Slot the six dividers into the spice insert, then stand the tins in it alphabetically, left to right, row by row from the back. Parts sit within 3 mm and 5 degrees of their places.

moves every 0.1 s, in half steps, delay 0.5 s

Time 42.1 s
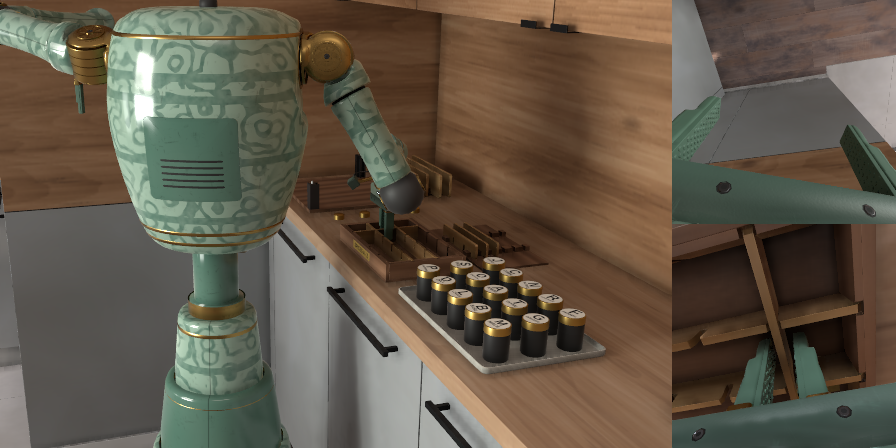C517 R532663742499600500469500595018e536614670 L352594788500600501400500506110e311534728

R565480491498440502500e521482494
R565486491498440500500e512488495
R567494493500438500500e504494496
R567502491500440500500
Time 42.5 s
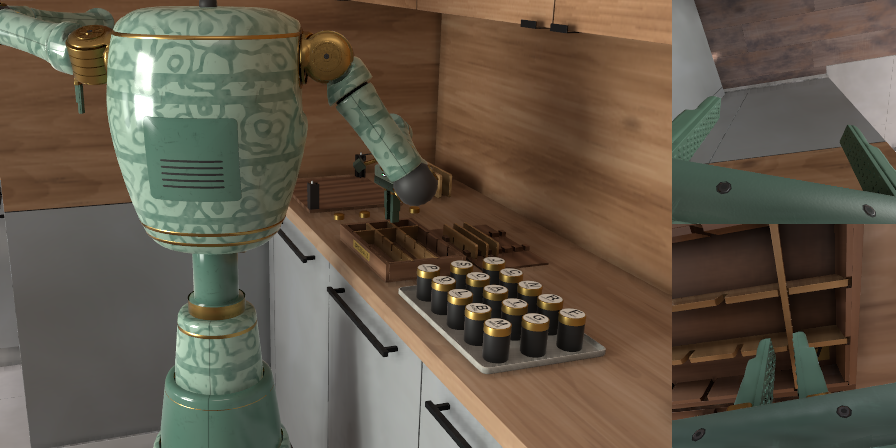C517 R537650741500600500458500591018e544608670 L352594788500600501400500506110e311534728

R567506491498440498500e496504504
R565512491498438498500e493508509
R565516491500438500500e495506510
R565518491500438500500e499504510
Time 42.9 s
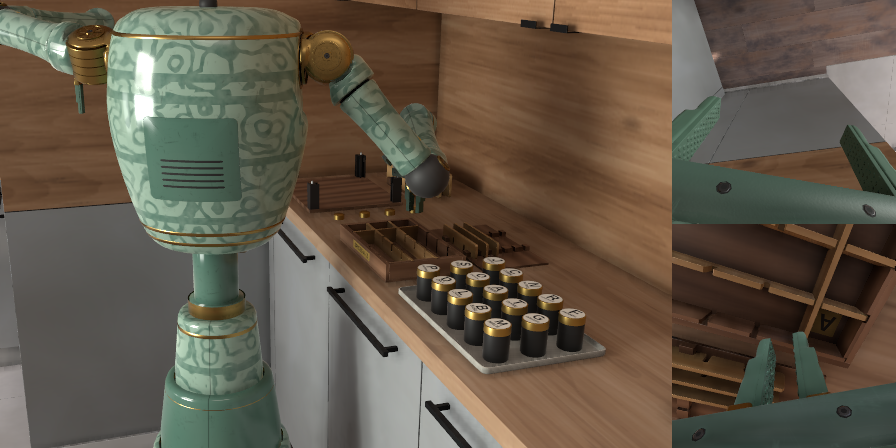C517 R551645740499600500422500563018e549604669 L352594788500600501400500506110e311534728

R567520491500440498500e503500514
R565520493500450498500e505498514
R555518494500468498500
R539514495500484498500
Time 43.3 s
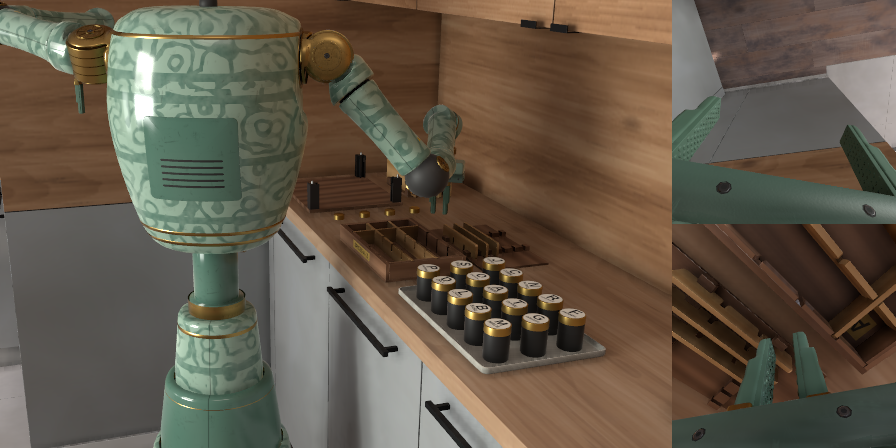C517 R566647739499600500402500520018e548605670 L352594788500600501400500506110e311534728

R518506497500494498500
hold
R500500500500500498500
hold
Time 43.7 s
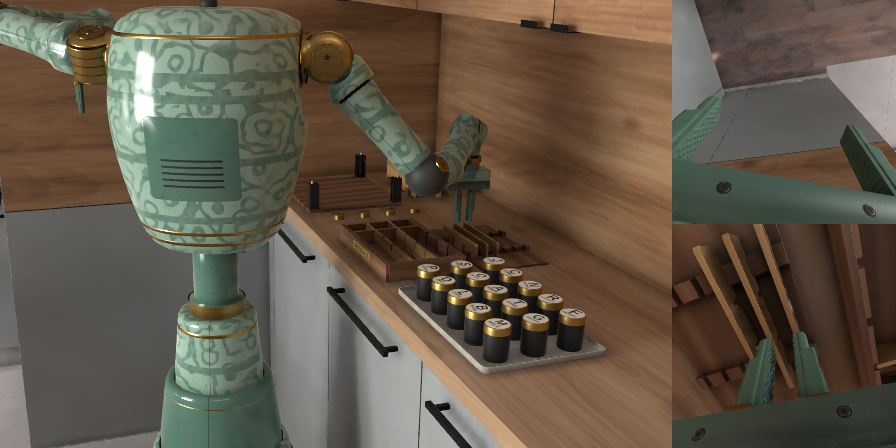C517 R580651737499600500403499477018e549605673 L352594788500600501400500506110e311534728

hold
R516510503
R528520506
R522530506
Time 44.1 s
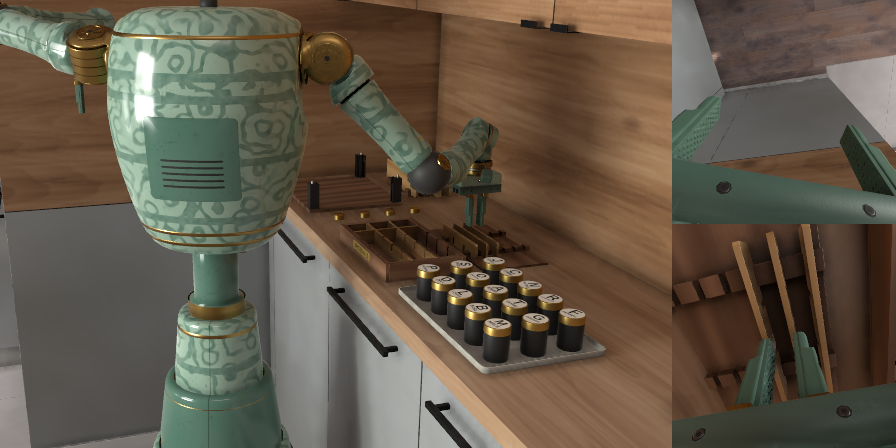C517 R585653737499600500405499469018e550604674 L352594788500600501400500506110e311534728

R512536503
R504538500
R500532500
R500518498
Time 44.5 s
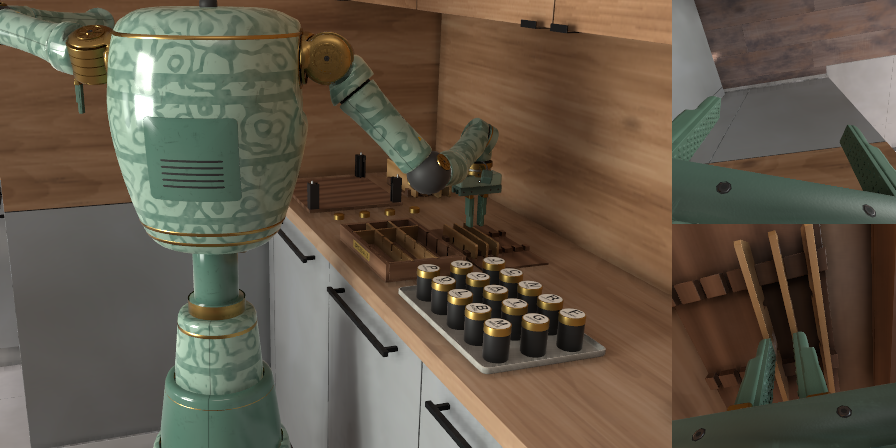C517 R587654737500600500405500469018e550604675 L352594788500600501400500506110e311534728

hold
hold
R498500500500500500482
hold
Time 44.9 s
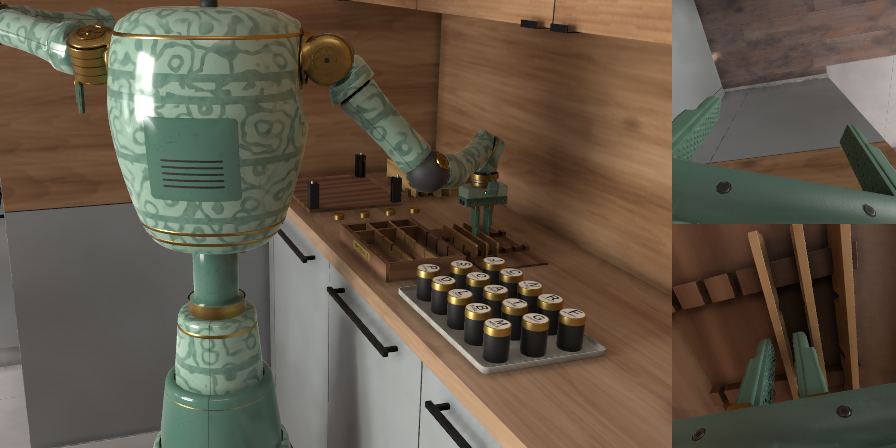C517 R590662738500600500405500469018e549605679 L352594788500600501400500506110e311534728

hold
hold
hold
hold
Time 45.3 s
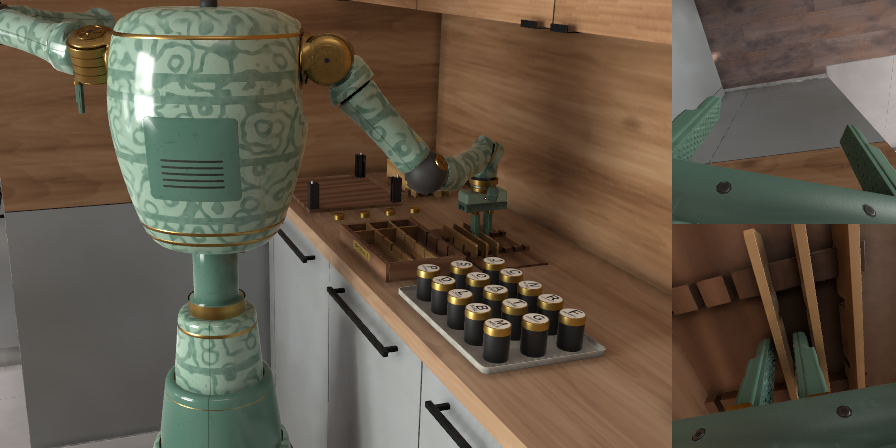C517 R590664738500600500405500469018e549605679 L352594788500600501400500506110e311534728

R500478500
R500458500
R496442500e506492494
R490434499500504500500
R468448495500520500500
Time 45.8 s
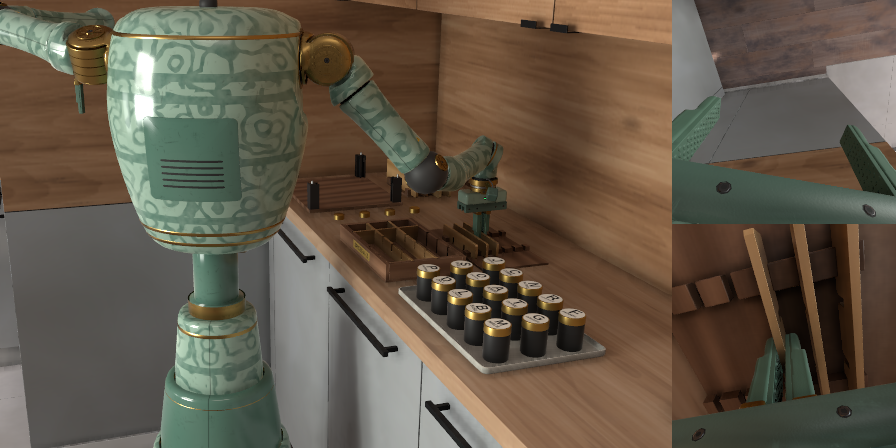C517 R590664738500600500405500469005e549605679 L352594788500600501400500506110e311534728

R447468490500538500500
R439486489502550500500
R439498491502556500500
R439502491502558500500e476518476
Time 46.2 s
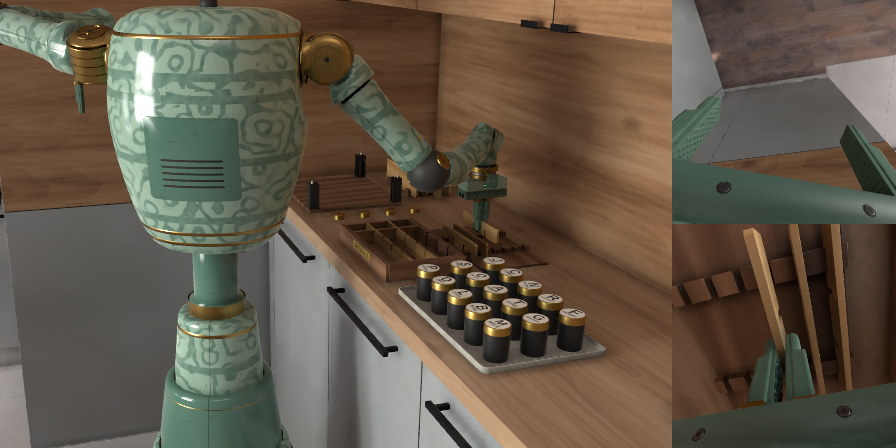C517 R589654738500600500405500470005e550604678 L352593788500600501400500506110e311534728

R439504491504558500500e472520478
R439506489504558500500e474516476
R439506489502558500500e476512478
R441506491502558500500e475512482
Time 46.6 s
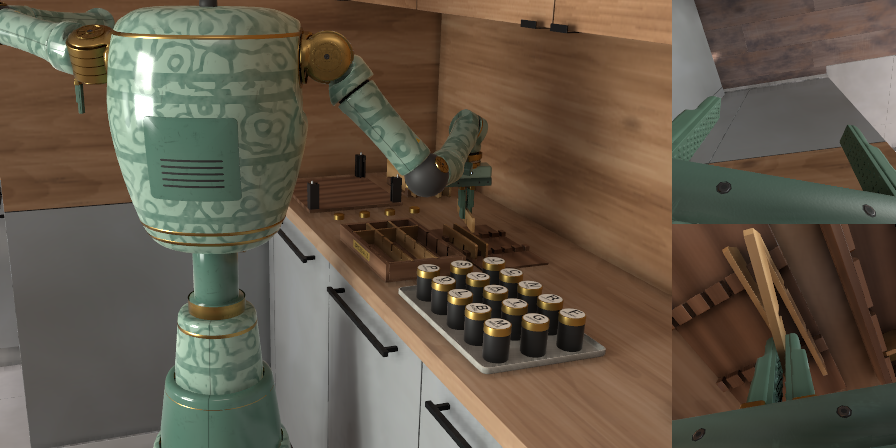C517 R578648736502600501400502500005e549605671 L352594788500600501400500506110e311534728

R441506489502558500500e473514484
R439506489502558500500e471514484
R441504489502556500500e471512486
R441504489502556500500e469514488
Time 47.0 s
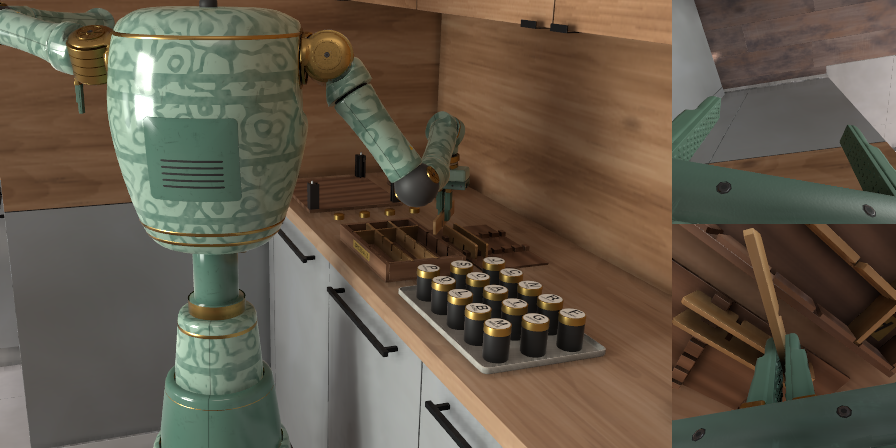C517 R565649733503600502410502543005e543609666 L352594788500600501400500506110e311534728

R439506489502554500500e467516487
R442504491502538500500
R454502492502520500500
R474502496500510500500
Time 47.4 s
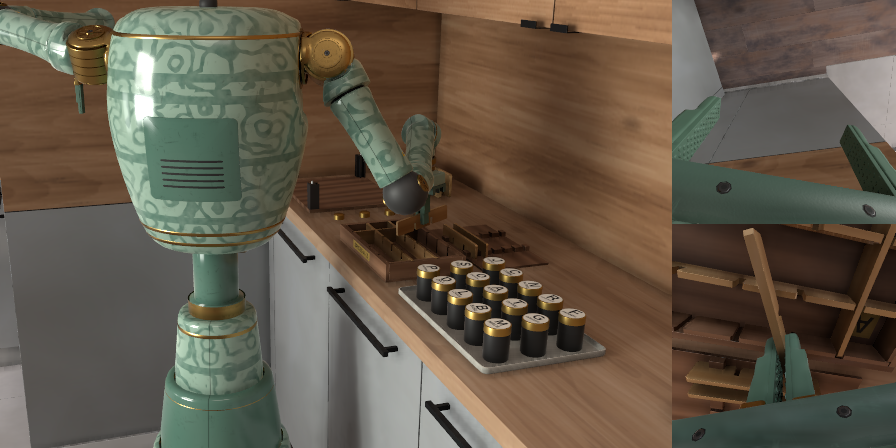C517 R551650731504600502438501578005e537612661 L352594788500600501400500506110e311534728

hold
hold
hold
R500500498
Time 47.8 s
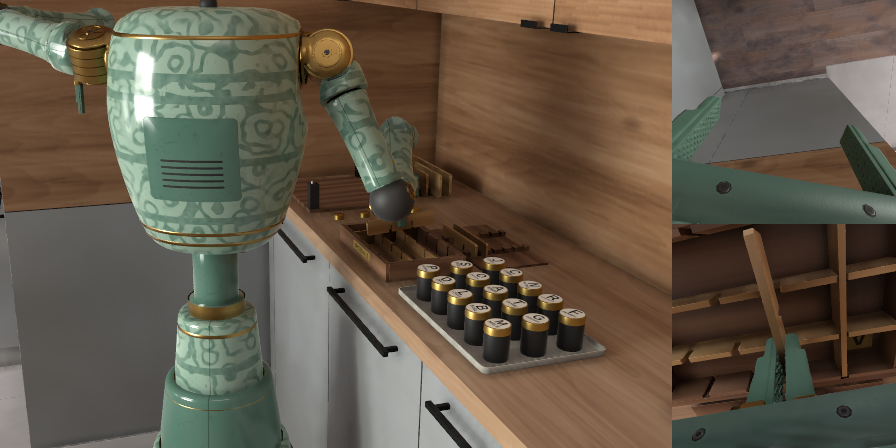C517 R539651729505600502467500594005e530615658 L352594788500600501400500506110e311534728

R500504498
R502508498
R502510500
R500512500
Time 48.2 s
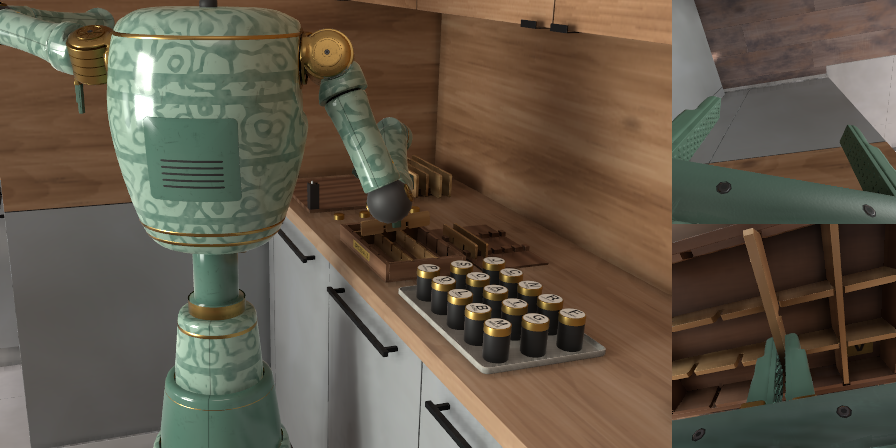C517 R537651728505600501470500595005e529615658 L352594788500600501400500506110e311534728

R500510500
R498508498
R496506498
R494504498500500502500
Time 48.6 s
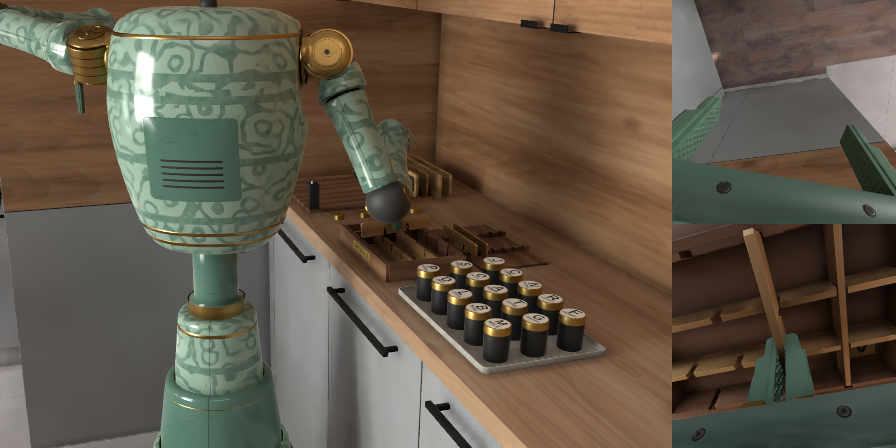C517 R537652728505600501470500595005e528615658 L352594788500600501400500506110e311534728

R496504500500500506500e494502504
R498508500497500510500
R500510500
R500510500500500502500
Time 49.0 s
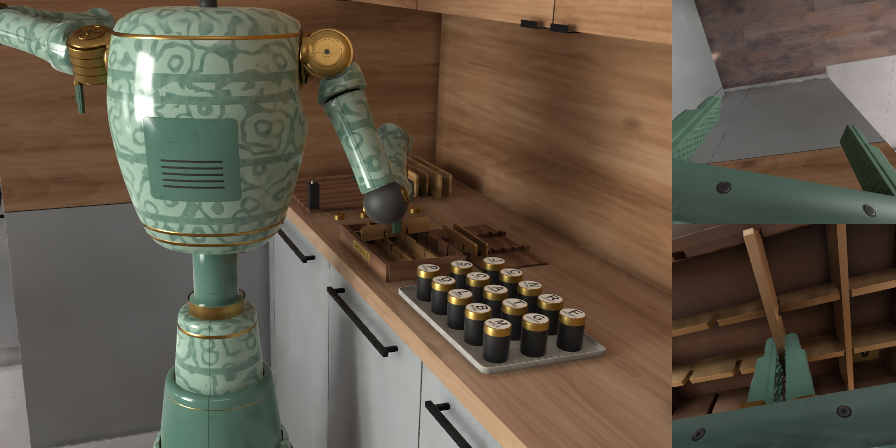C517 R537655728505600501470501595005e527616657 L352594788500600501400500506110e311534728

R500510500
R500512498
R502512498
R502510500
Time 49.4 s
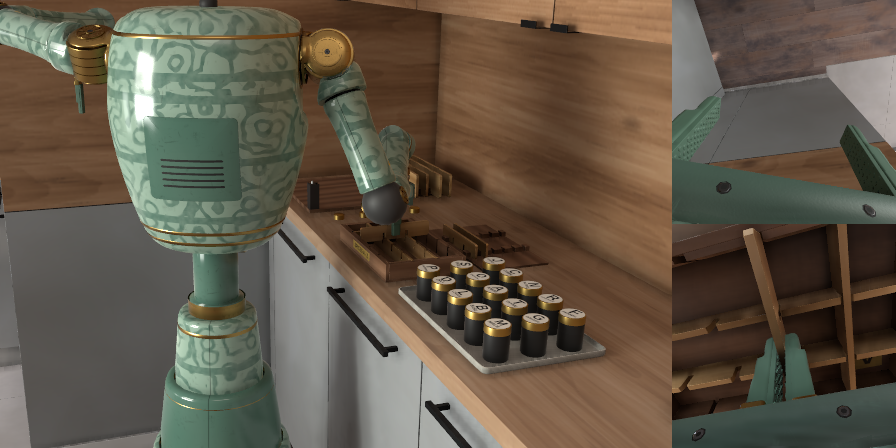C517 R536656728500600500470500595005e526616658 L352594788500600501400500506110e311534728

R500510500
R500510500
R500510498
R500510498
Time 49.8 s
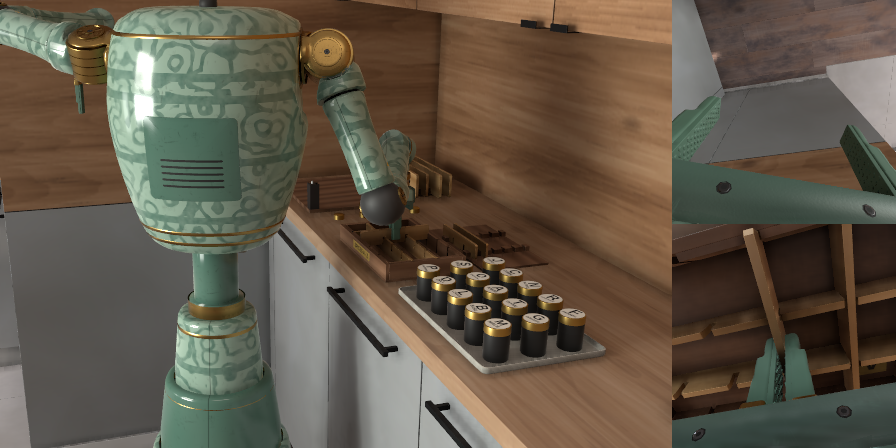C517 R536659728500600500469500595005e525616658 L352594788500600501400500506110e311534728

R500510500
R500508500
R500504500
hold
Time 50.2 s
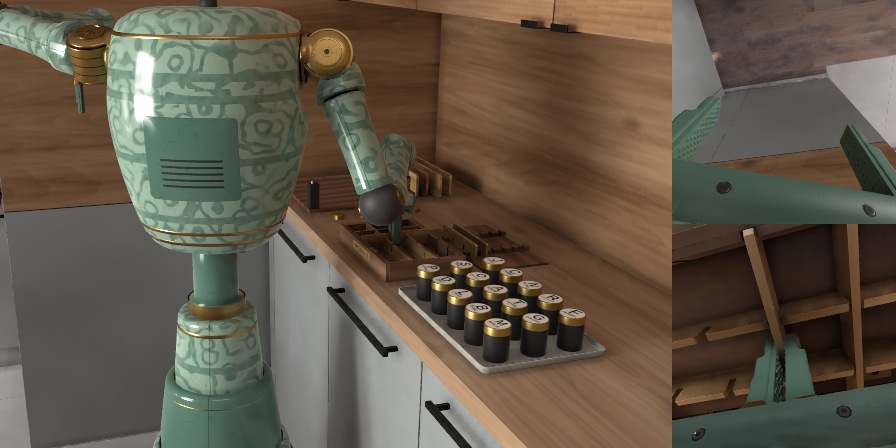C517 R536661728500600500470500595005e525616658 L352594788500600501400500506110e311534728

hold
R500500500500500500500
hold
hold
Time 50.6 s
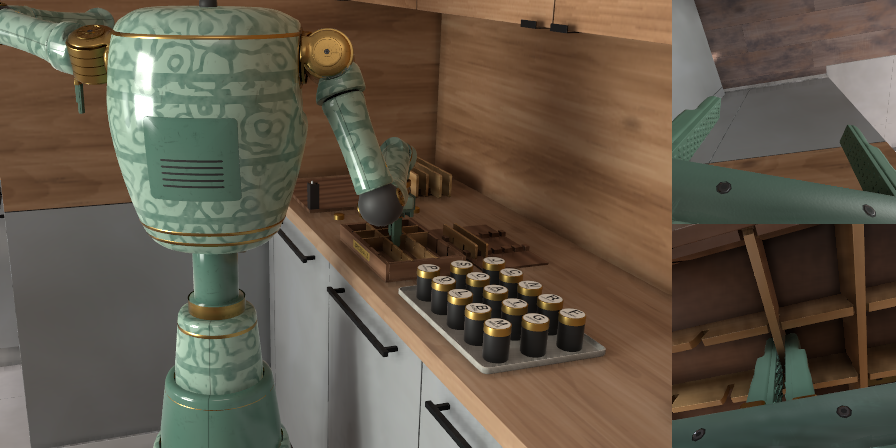C517 R536663728499600500469500595005e524617657 L352594788500600501400500506110e311534728

hold
R500500500500500500513
hold
R500496500
R500480498500500496500
R502462498500498496500
R512446501500490500500
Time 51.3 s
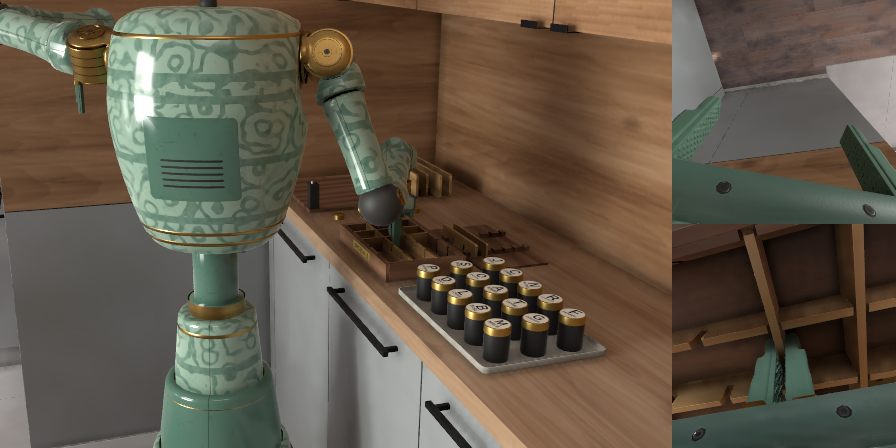C517 R536663728499600499469500595008e524617658 L352594788500600501400500506110e311534728

R526436504500478500500e566470505
R538448507500460500500e580458502
R546466506500446502500e562464505
R548478506498442502500e537478509
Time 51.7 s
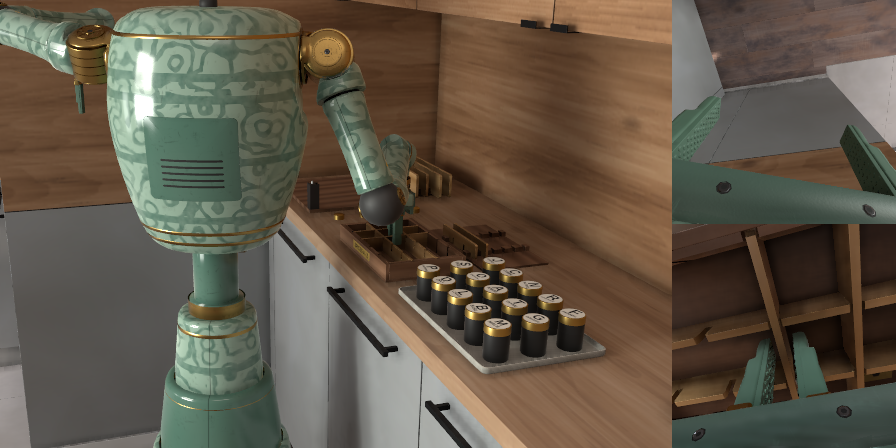C517 R536660728500600500469501595018e525616658 L352594788500600501400500506110e311534728

R550482506498440500500e525486512
R552490506500440500500e515494513
R552496506500442500500e509500515
R552502506500442500500e503504518
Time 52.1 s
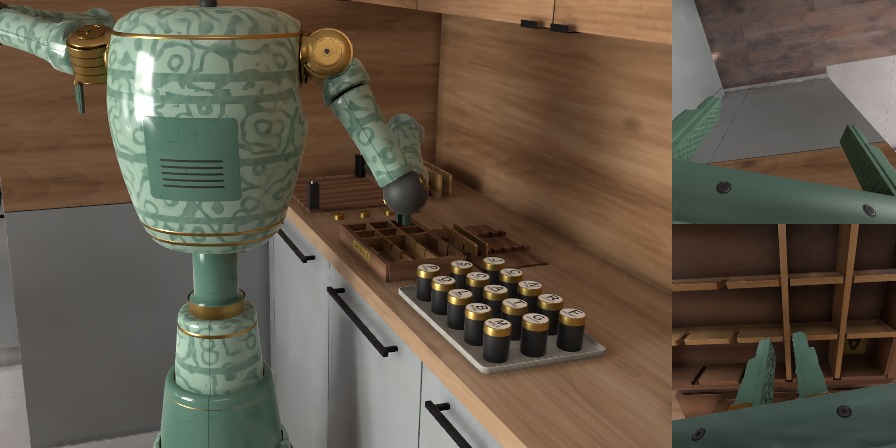C517 R543649729501600500448500585018e537611658 L352594788500600501400500506110e311534728

R552508506500440500500e498506520
R552512506500440500500e498506522
R552516506498440498500e498506522
R550518506498440498500e500504522
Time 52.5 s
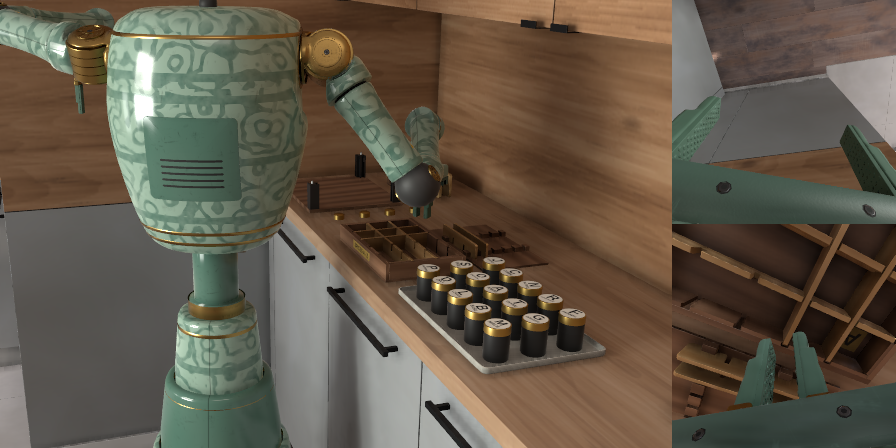C517 R554646731500600500415500553018e543607661 L351594788500600501400500506110e311534728

R550518506500444500500e504500522
R550516506500456500500e506498521
R544516505500472498500
R528510502
